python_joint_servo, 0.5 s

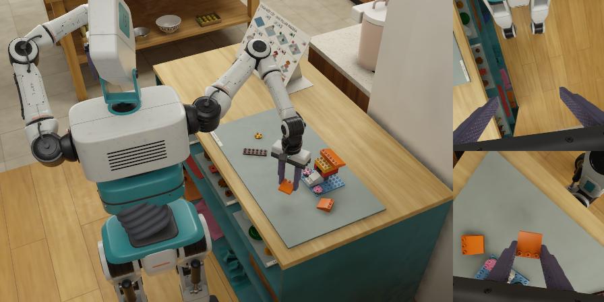R joints 110 48 96 132 94 66 53, -38 -505 874, 0 0 -100, 79 61 0, 46. L joints 128 6 -100 72 -53 97 -116, 440 -6 1171, 0 0 -100, 0 100 0, 128. Torso joints 370. Base. Camera -1179 69 2165, 71 -22 -67, -32 -95 -3
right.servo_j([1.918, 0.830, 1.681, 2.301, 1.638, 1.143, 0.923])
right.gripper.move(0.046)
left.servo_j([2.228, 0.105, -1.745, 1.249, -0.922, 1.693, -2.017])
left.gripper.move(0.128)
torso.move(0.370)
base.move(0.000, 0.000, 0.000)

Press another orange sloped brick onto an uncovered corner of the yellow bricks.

right.servo_j([1.889, 0.734, 1.517, 2.000, 1.421, 1.331, 1.676])
right.gripper.move(0.037)
